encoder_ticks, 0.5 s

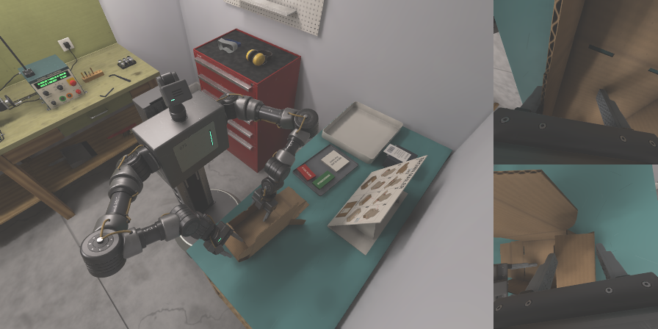R joints 110 39 -113 130 -51 -21 -5, 512 -158 111, 45 34 -83, 8 -94 -34, 64. L joints 98 20 -110 111 -53 5 91, 449 53 20, -8 -32 -95, 100 -1 -8, 72. Torso joints 659. Base. Camera 823 -353 1098, -45 42 -79, 71 70 -3
3300,2494,767,3522,1471,1815,1996,64,3163,2278,793,3314,1451,2108,3081,72,659,0,0,2048

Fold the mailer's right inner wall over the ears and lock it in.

3164,2576,792,3485,1658,1808,1776,54,3156,2274,790,3298,1449,2126,3076,72,657,0,0,2048
